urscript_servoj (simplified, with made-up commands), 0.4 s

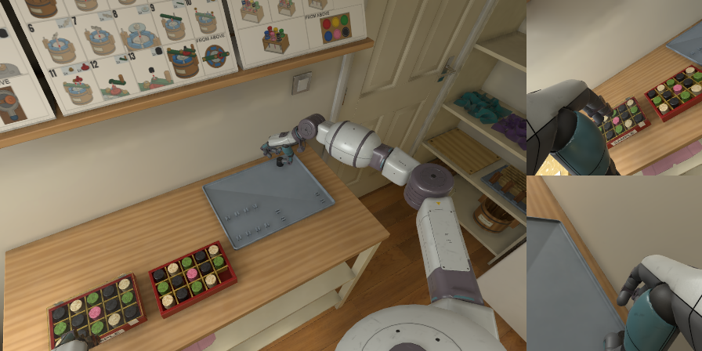R joints 131 41 -101 63 110 -48 -19, 985 -281 73, 3 3 -100, 81 58 4, 28, tips 24 24 133, 25 91 136, 9 54 93. L joints 98 115 -28 133 108 -77 30, 425 450 331, 0 -1 -100, -100 -1 0, 119, tips 21 14 152, 30 -130 154, 6 -130 154. Torso joints 324. Base. Camera 199 222 1024, 58 -32 -75, -47 -88 1
right: servoj([2.2789, 0.7163, -1.7666, 1.1025, 1.9184, -0.8419, -0.3355])
right: rq_move(195)
right: set_thumb([0.024, 0.024, 0.133])
right: set_index([0.025, 0.091, 0.136])
right: set_middle([0.009, 0.054, 0.093])
left: servoj([1.7169, 1.9990, -0.4831, 2.3138, 1.8799, -1.3362, 0.5210])
left: rq_move(0)
left: set_thumb([0.021, 0.014, 0.152])
left: set_index([0.030, -0.130, 0.154])
left: set_middle([0.006, -0.130, 0.154])
set_torso([0.324])
set_base([0.000, 0.000, 0.0000])

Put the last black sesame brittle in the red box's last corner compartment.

right: servoj([2.2160, 0.6782, -1.7090, 0.9466, 1.9523, -0.8687, -0.4644])
right: set_index([0.025, 0.092, 0.135])
left: servoj([1.7197, 2.0013, -0.4860, 2.3138, 1.8819, -1.3353, 0.5191])
set_base([0.000, 0.000, 0.0001])
